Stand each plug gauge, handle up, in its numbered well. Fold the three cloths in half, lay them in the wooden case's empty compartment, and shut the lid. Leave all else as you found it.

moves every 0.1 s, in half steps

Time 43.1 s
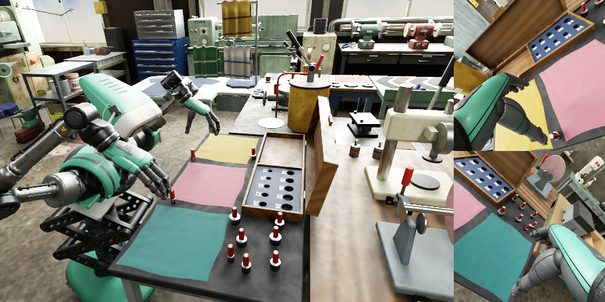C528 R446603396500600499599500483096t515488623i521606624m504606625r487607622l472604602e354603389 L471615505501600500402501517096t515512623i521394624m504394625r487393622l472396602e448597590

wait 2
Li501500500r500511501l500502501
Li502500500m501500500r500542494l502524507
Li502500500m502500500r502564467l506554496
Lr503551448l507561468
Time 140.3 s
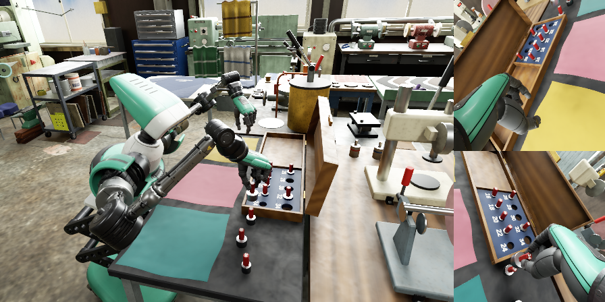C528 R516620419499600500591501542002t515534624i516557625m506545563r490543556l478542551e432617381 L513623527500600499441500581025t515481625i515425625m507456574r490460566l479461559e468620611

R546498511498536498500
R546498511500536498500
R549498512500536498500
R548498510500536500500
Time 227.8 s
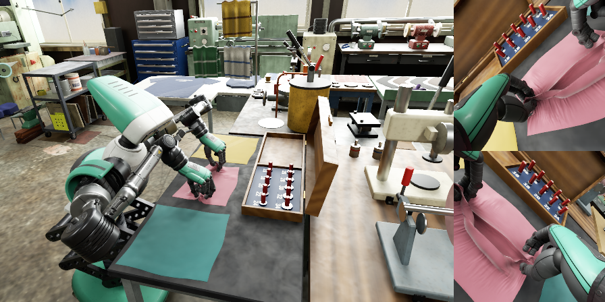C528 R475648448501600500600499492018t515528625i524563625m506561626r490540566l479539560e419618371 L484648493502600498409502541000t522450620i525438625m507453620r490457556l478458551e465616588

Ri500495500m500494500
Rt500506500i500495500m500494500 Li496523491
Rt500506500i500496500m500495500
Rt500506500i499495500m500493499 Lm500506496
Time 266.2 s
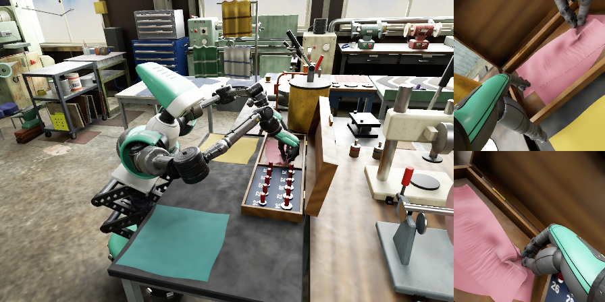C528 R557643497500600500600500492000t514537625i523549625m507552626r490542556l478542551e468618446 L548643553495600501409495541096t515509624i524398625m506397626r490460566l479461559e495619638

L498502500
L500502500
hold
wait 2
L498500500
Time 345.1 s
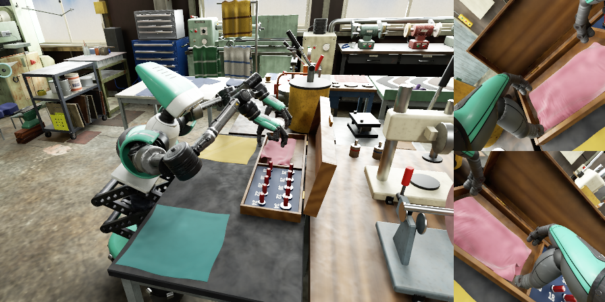C528 R542629500507600498599493485072t515503625i524590626m506590625r490540566l478539559e463612443 L553629546507600498408507538072t515497624i524410625m506410625r490460566l478461559e499620629

R538528488501500506500 L538528486501500504500
R527530493501500504500 L527530491501500504500
R516530497501500504500 L515530495501500504500
R506530499 L506530499
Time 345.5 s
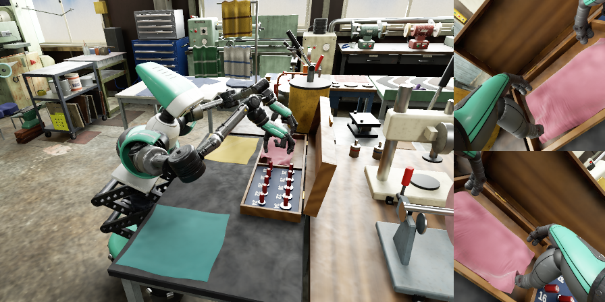C528 R547636499503600499599497485072t515503625i524590626m506590625r490540566l478539559e465615444 L558635544503600499408503539072t515497624i524410625m506410625r490460566l478461559e501622626

R500530500 L502530500
R498526500 L500526500
R498522500 L498522500
R500516500 L498516500
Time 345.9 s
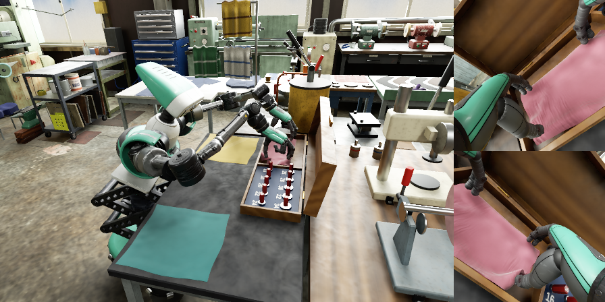C528 R547642499503600499599497485072t515503625i524590626m506590625r490540566l478539559e465617443 L559641544503600499408504538072t515497624i524410625m506410625r490460566l478461559e501625627

R500510500 L498510500
R498504500 L498506500
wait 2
R500500500 L500498500
hold
L500500500
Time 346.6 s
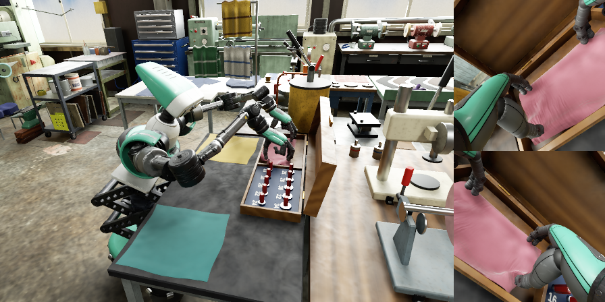C528 R547643499503600499599497485072t515503625i524590626m506590625r490540566l478539559e465618443 L559642544503600499408504538072t515497624i524410625m506410625r490460566l478461559e501626627

R500502500 L498502500
L498504500
R498504500
L500502500
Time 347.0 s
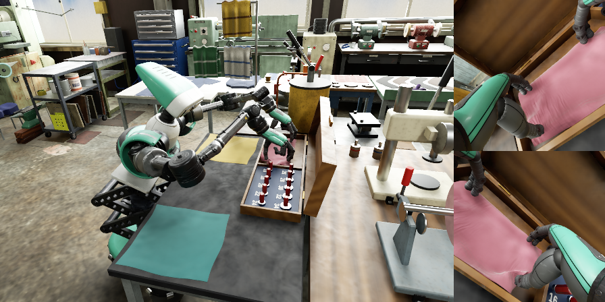C528 R547643499503600499599497485072t515503625i524590626m506590625r490540566l478539559e465619443 L558643544503600499408504538072t515497624i524410625m506410625r490460566l478461559e501626627

R500502500 L500502500
R500502500 L500504500
R500504500
hold
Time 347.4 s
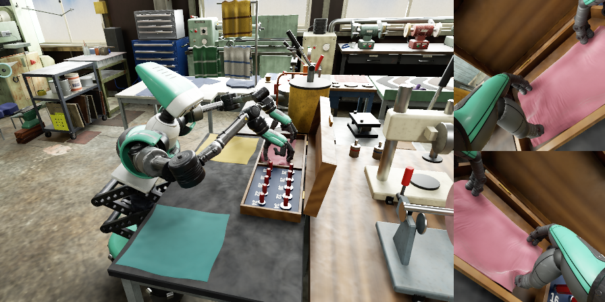C528 R547644499503600499599497485072t515503625i524590626m506590625r490540566l478539559e465619442 L559643544503600499408504538072t515497624i524410625m506410625r490460566l478461559e501627627

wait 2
L500500500
R500500500 L500502500
R500502500 L500504500
R498504500
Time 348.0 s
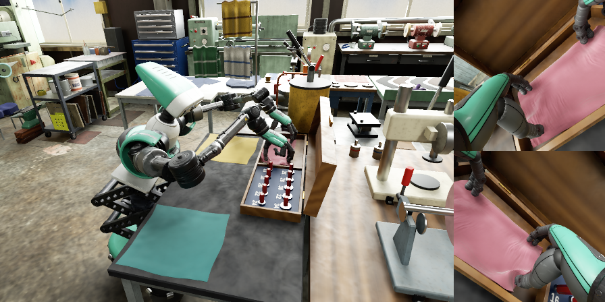C528 R547644499503600499599497485072t515503625i524590626m506590625r490540566l478539559e465619442 L559644544503600499408504538072t515497624i524410625m506410625r490460566l478461559e501627628

L498502500
R500502500 L498502500
R500502500 L500504500
L500504500
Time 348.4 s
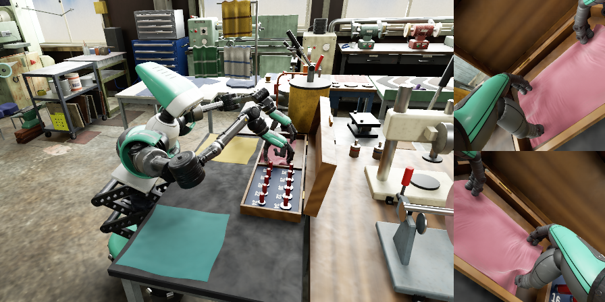C528 R547645499503600499599497485072t515504625i524590626m506590625r490540566l478539559e465619442 L559644544503600499408504538072t515497624i524410625m506410625r490460566l478461559e501627628

R500502500 L500504500
hold
R504502499 L502504500
R508502497 L508504499
R513502496 L512504498
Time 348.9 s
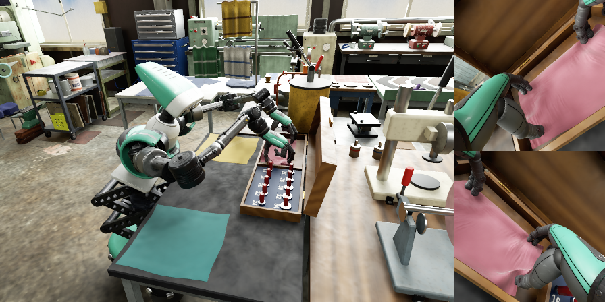C528 R547645499503600499599497485072t515503624i524590626m506590625r490540566l478539559e465619442 L559644544503600499408503538073t515498624i524410625m506410625r490460566l478461559e502627627

R515502495 L513504496t501498501
R513502496 L513502496
R513502496 L513504496
R516502497 L513504496t501496500
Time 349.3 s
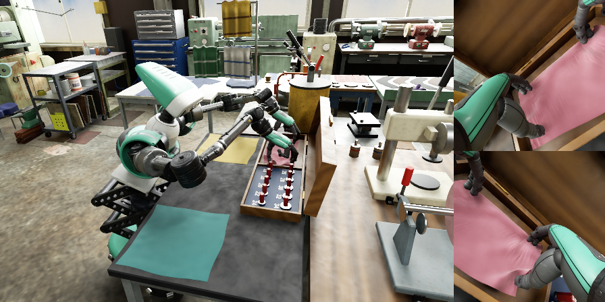C528 R551645498503600499599497485073t515503624i524590626m506590625r490540566l478539559e466620443 L562644543503600499408503539074t515499625i524410625m506410625r490460566l478461559e502627625

R516502497 L516504497t500498500i499501500m500501500
R516504497 L516504497t500494500i499504500m500503500r500500499
R515502495 L513504496t500490501i499507501m500506500r500500497l501500497
R515502495i501500499 L513504496t500492500i500505500
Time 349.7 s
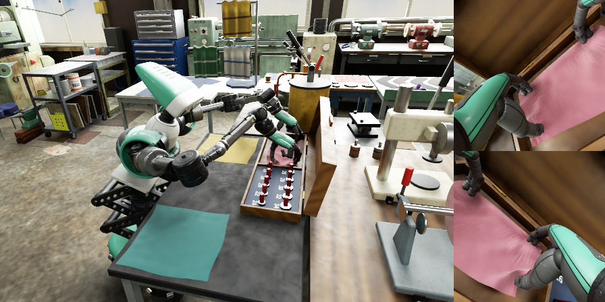C528 R554645497503600499599497485073t515502624i524590625m506590625r490540566l478539559e468620445 L565644542503600499408503539065t515494625i523415626m506414625r490460564l479461558e503627624

R515504495t501502500 L513504496r500500497
R512502498 L512504498t500497500i500501500r500500497l500500498
R506502499 Li500502500m500502500r500499498l500499498
Rt500503500 Ll500499499
Ri500500501 Lr500499500l500499501
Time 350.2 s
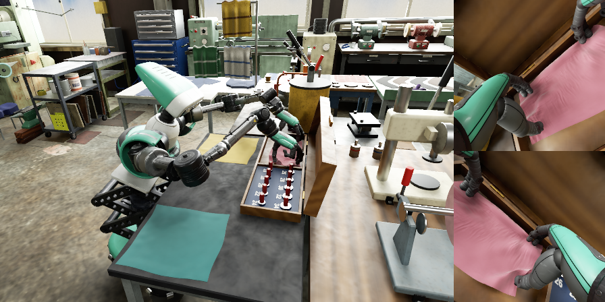C528 R555645497503600499599497485072t515503624i524590625m506590625r490540566l478539559e469620446 L566644542503600499408503539060t515492625i523418625m506417625r490459561l479460556e503627622

Ri499500501 Lr500500501
R502500500 L502502500t500499500r500500502l500500502
R502496500 L502498500
R500488500 L502492500r500500502
R500480500502500498500 L500484500l501501501
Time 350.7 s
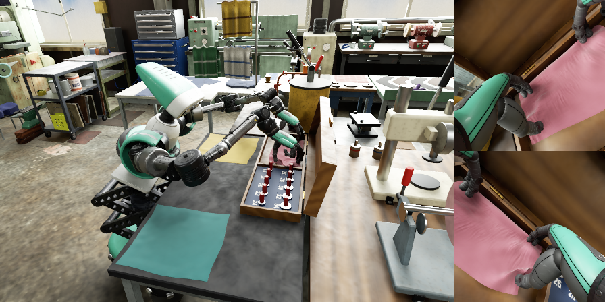C528 R556644497503600499599497485070t515505624i523590626m506590625r490540566l478539559e469620446 L567643542503600499408503538059t516492625i523418625m506417625r490460564l478460557e503627622

R498476500t500507500i500495500m500494500 L496478501502500498500t500495500i500502500m500502500
R496478501t500512500i500489500m500489500 L494478503t500489499i500505499m500505499r500500499l500500499
R488484504t500512500i500489500m500488500 L489484508t500482498i500509499m500509498r500500497l500500497
R477488510t500511500i500489500m500488500 L482488511500500498500t499500500i500501500m500501500r500500502l500500502
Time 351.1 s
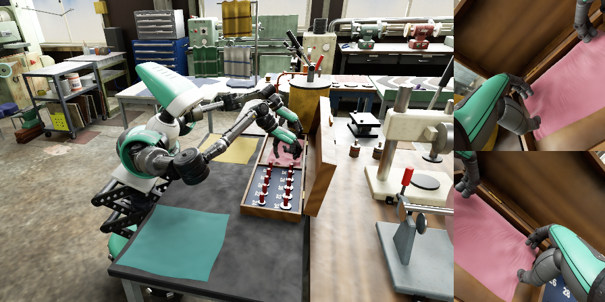C528 R554640497504600499599496485048t515516624i523579626m506579625r490540566l478539559e468618446 L565640543504600500408504538039t516479624i523425625m506424624r490460562l479461556e503625622

R467490511t500510500i500488500m500488500 L476490512t499500501i500504501m500504501
R463494512t500509500i500488500m500489500 L472494513500500498500t500499501i500508501m500508502
R467500511t500504500i500494500m500495500 L474500512500500498500t500491500i500510500m500511500
R471504511t500502500i500496500m500497500 L476506512t500495500i500506500m500505500
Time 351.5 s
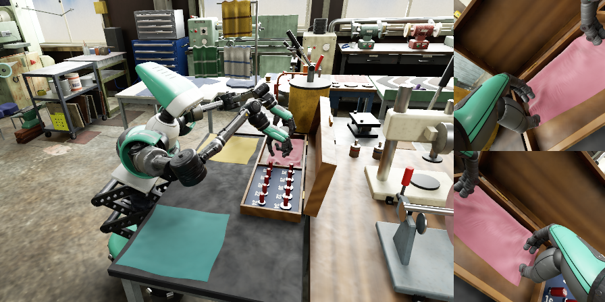C528 R547639500504600499599496485028t515525624i523568626m506568625r490540566l478539559e466618444 L560639546506600499408506538030t515477625i523432626m506432625r490460566l479461560e501626627

R473508510e490496491 L479508510498500498500t500495500i500503500m500503500
R477508508t500507498i500494498m500495498r500500498l501500499 L483508507t500496499i500503499m500502499
R483506505t500501500i500499500m500499500r500501500l501500501 L487508504t501489497i500506498m500506498r500500498l500500498
R488506504t500506499i500497499m500497499r500500499l501500500 L492506503t500498500i500501500m500501500r499500500l501500500
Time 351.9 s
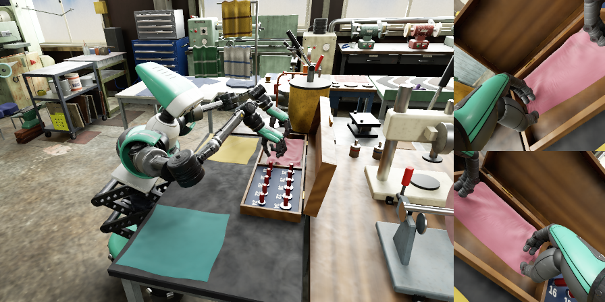C528 R543641501504600499599496485021t515528624i524564625m506565625r490540565l479539559e464618442 L556641547507600498408507538018t516469623i523437624m506436624r490460565l479461559e500627631

R494506503t500499501i500503501m500502501r500500501l500500501 L496504501i500498501m500499501r500500501
Ll500500501
hold
Lt500501500
Rt500499500
hold
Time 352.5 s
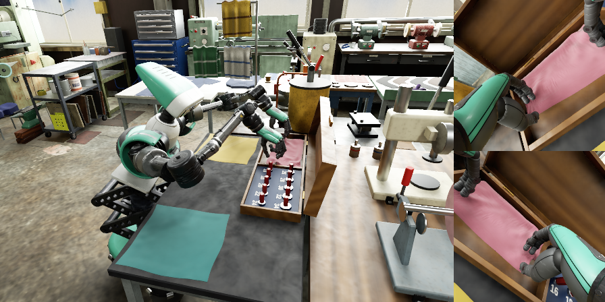C528 R543642502504600499599496485024t515527624i524566626m506567625r490540566l479539560e464618442 L556641547507600498408507538024t515473624i523434626m506434625r490460566l479461560e500627631

hold
R498502500 L498502500
R494504501 L498506500
R492508499 L498508502
R492510499 L498510502
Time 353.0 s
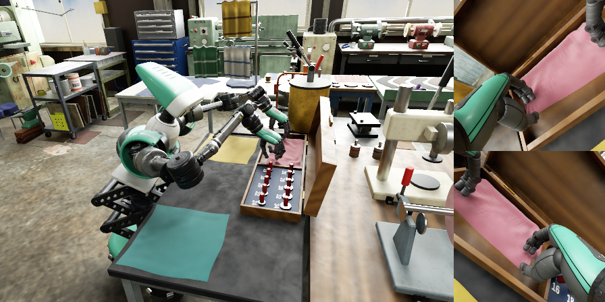C528 R541643502504600499599496485024t515527624i524566626m506567625r490540566l479539560e464619441 L556642547507600498408507538024t515473624i523434626m506434625r490460566l479461560e500628632

R492508501500498500500 L498508500
R494506501 L498506500
hold
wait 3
L500500500
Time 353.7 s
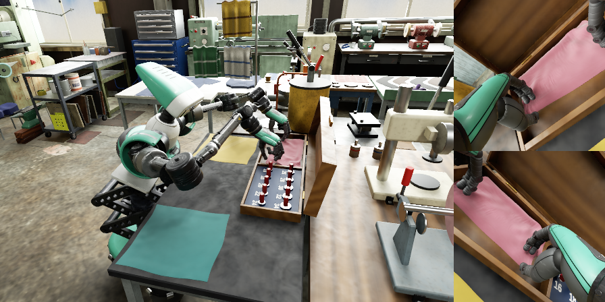C528 R541644502504600500599496485024t515527624i524566626m506567625r490540566l479539560e463620441 L556644548507600498408507538024t515473624i523434626m506434625r490460566l479461560e500629632

R500502500 L500502500
R500504500 L500504500
R498504500 L500504500
R498504500 L500504500
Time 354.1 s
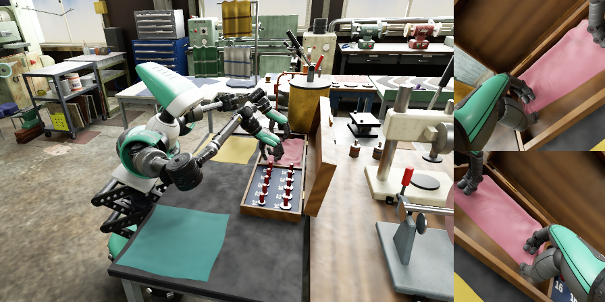C528 R541645502504600500599496486024t515527624i524566626m506567625r490540566l479539560e463620440 L556644547507600498408507538024t515473624i523434626m506434625r490460566l479461560e500629632

R500504500 L500504500
R500506500 L500506500
hold
R500506500
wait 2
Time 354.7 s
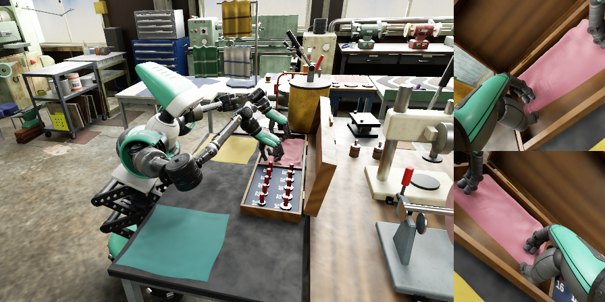C528 R540646502504600500599496485023t515528624i524566626m506567625r490540566l479539560e463620440 L556644547507600498408507538023t515472624i523434626m506434625r490460566l479461560e500629632

hold
Lt500502501
L500504500
Rt500498501
Lt500503501
hold
hold
R500506500 Lt500504500
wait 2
Rt500497501 Lt500504501
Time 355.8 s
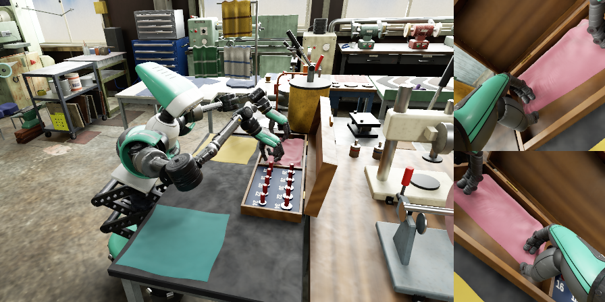C528 R541645502504600500599496485023t515528625i524566626m506567625r490540566l479539560e463620440 L556644547507600498408507538023t515472624i523434626m506434625r490460566l479461560e500629632

hold
Rt500497500
hold
Rt500496500 Lt500504500
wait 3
Lt500503501
hold
hold
Rt501497501
hold
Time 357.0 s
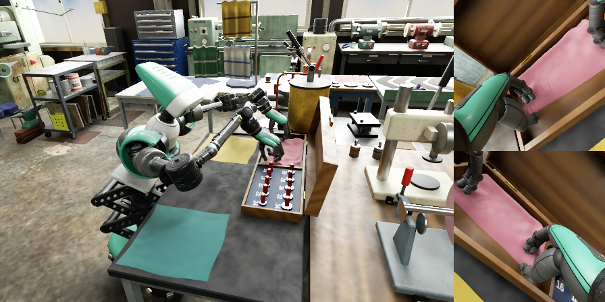C528 R541645502504600500599496485024t515527624i524566626m506567625r490540566l479539560e463620440 L556644547507600498408507538025t515474625i523434626m506434625r490460566l479461560e500629632

Lt499502501
hold
hold
hold
Lt499502500
hold
hold
Lt499501500
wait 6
Lt499501500
hold
Rt501496501
hold
hold
hold
hold
Rt500496501
hold
hold
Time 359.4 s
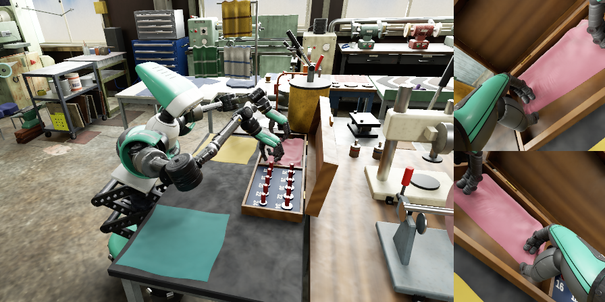C528 R541645502504600500599496485024t515528624i524566626m506567625r490540566l479539560e463620440 L556644547507600498408507538024t515473624i523434626m506434625r490460566l479461560e500629632

Lt500500501
Rt500495501
hold
Lt500501500
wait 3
Rt500495500 Lt500501500
R500506500498500502500 L502506500502500502500
R500506500499500506500 L502506500503500506500
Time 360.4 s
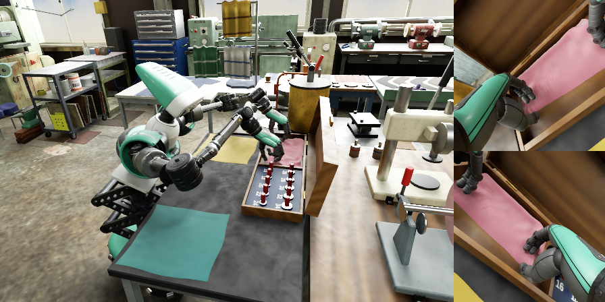C528 R541646502503600499599497485025t515526624i524566626m506567625r490540566l479539560e463620440 L556644547506600499408506538024t515473624i523434626m506434625r490460566l479461560e500629632

R500504500501500508500 L502506500503500508500
hold
R500506500t500503500
Rt500504500 Lt500499500i501499500
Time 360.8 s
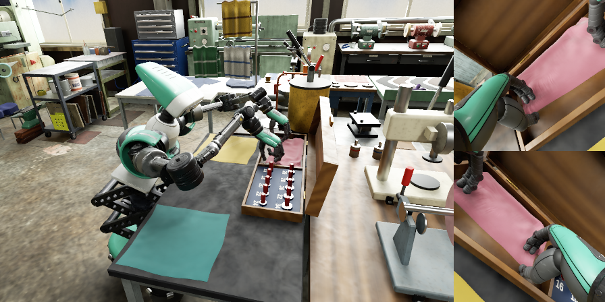C528 R541645502501600500599499485027t515524625i524567626m506567625r490540566l479539560e464620441 L556644547504600500408503538024t515473625i523434625m506434625r490460566l479461560e500629631

Ri500499500 Lm500499500
hold
Rm500499500
hold
Ri500499499
Li500499500
R500506500500500500500
R500504500500500498500
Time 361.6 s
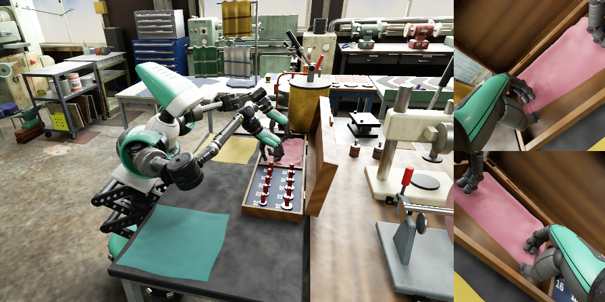C528 R541646502501600500599499485024t515527625i524566625m506566625r490540566l479539560e464620441 L556644548503600500408503538024t515473625i524434625m506434625r490460566l479461560e500629631

Rm500501500 Lm500499501
Rt500501500i500501501m500501500 L502504500t500498499
R502506500t500507498i500499500m500497499r500500499l500500499 Lt500493498i499502499m500502499r500500499l500500499
R504506499t501513496i499496499m500494498r500500497l500500497 L504506499t501488497i499505499m500505498r500500497l501500497
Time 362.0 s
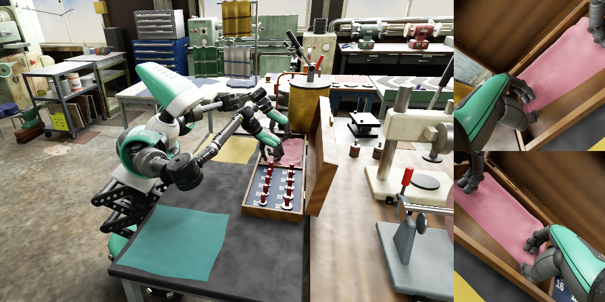C528 R541646502502600500599498485020t515530624i523566625m506565625r490540566l479539559e464620441 L556645547503600500408503538019t515468623i523434625m506435625r490460566l478461559e500629631

R506504499t501518495i499493498m500492497l501500497 L506504497500500500500t501485496i499507499m500507498
R506504499r500500497 Lt500502501i500501501m500502501r500500501l500500501
R504504499m500496499r500500497l501501498 L504504499t499506503i501501501m500501502
R504502499500500498500i500497500m500497500l500500498 L504504499500500500500t499506503i501501501m500501502
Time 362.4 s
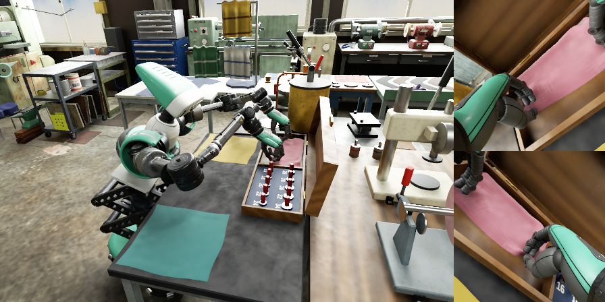C528 R542646502502600500599498485001t516543620i523560623m506558622r490540562l479540556e464621441 L557645547504600500408504538012t515466624i523439625m506439625r490460566l478461559e501629630

R504504499t501504499r500500497l500500498 L504504499i500499500m500500501
R504504499i500497500m500497500r500500497l500500498 L504504497500500500500t501492498i500503500m500504499r500500498l501500499
R504504499t501506498i500497499m499496499l500501498 L506506497t501485495i499506498m500507497r500500497l501500497
R504504499i500497499m499495499r500501497l500501498 L506506499500500498500t502484494i499507498m500507497
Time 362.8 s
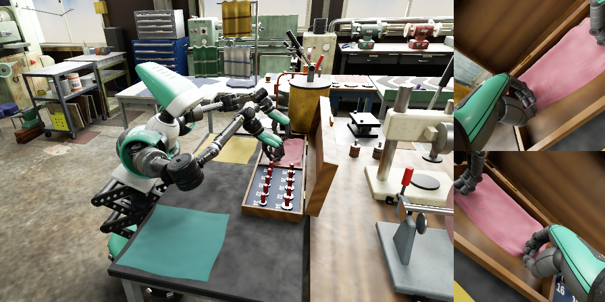C528 R542646501503600500599497485000t516543621i523558623m506557623r490540559l479540553e464621441 L558645547504600499408504538002t516459622i523442624m506443624r490460564l479461558e501629630

R504504499t501507498l500501498 L504504499r500500497l501500497
R506504499498500500500i500497500 L504504499m499505498r500500497
Rr499501499l500501499 Ll500500498
R504506499500500500500t501508497i499496499m500495498 L504506499r500500497l500500498
R504506499t501509497r499502499 Ll500500498
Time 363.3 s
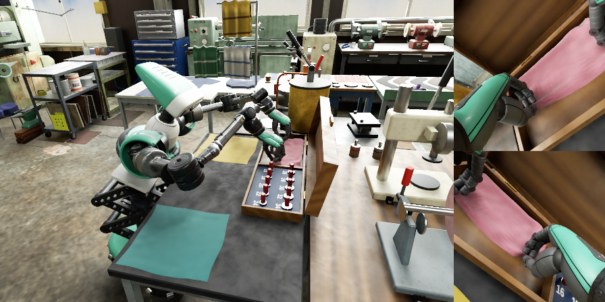C528 R543646501503600499599497486000t516542622i523557624m506557624r490541556l478542551e465621441 L558645546505600499408505538000t516458622i523443624m506444624r491460560l479461554e501629629

R502504500500500500500 Li499505499r499500497l500499498
Lr499499498l500499498
Ri500496499
L502506500r500499499l500499499
Lt501490496i500505498m500505498r500499499l500499499
R502502500 L502504500
R502498500m500494498 L502500500500500500500r500499499l500499499
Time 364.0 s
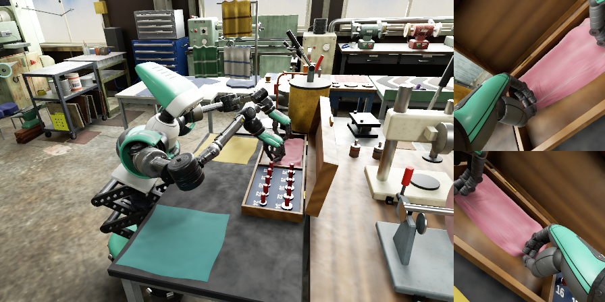C528 R543646501503600499599496486000t516542622i523557624m506557624r490543556l478542551e465621441 L558645546505600499408505538000t516459622i523443624m506445624r490458557l478459551e501629629

R504490499500502498500 L500492500r500499499
R504478499t501509497 L500482500500500498500
R502468500499500496500i499495498 L498474500497500496500r500499499
R502464500497500494500t501510496 L498468500497500494500
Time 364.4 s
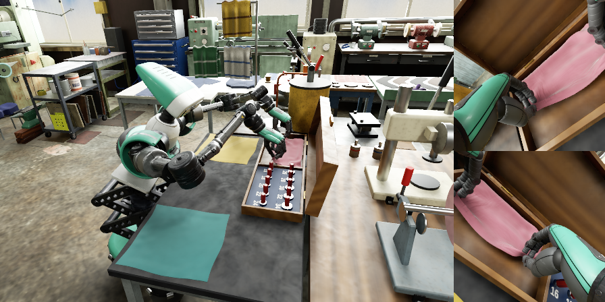C528 R544642501505600499599495485000t516542622i523558624m506556624r490543556l478542551e465619442 L559642546506600498408507538000t516459622i524443624m506445624r490458556l478458551e501628629

R504466499497500492500 L500468500499500494500
R506468499499500492500 L502470498499500494500
R506472497499500494500 L504472497499500494500
R506474497499500494500 L504472499499500494500
